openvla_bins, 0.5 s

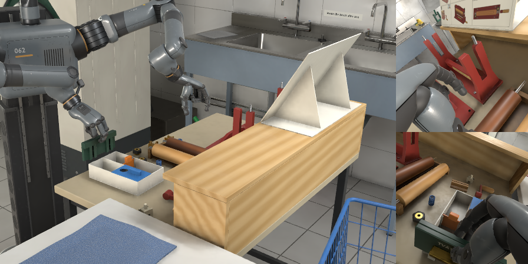R -342 14 1823, 16 79 59, 82 23 -53, 12, tips 17 32 123, 25 61 124, 6 61 124, -13 42 56. L -7 -81 1850, 10 96 25, -85 22 -48, 39, tips 17 -8 124, 27 -84 125, 6 -44 74, -13 -40 66. Base. Camera 837, 2 -93 -38

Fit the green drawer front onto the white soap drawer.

127 134 130 128 125 128 0 128 128 128 128 128 128 128 128 128 128 128 128 128 128 128 128 128 128 103 128 128 128 128 128 128 128 128 128 128 128 128 128 128 128
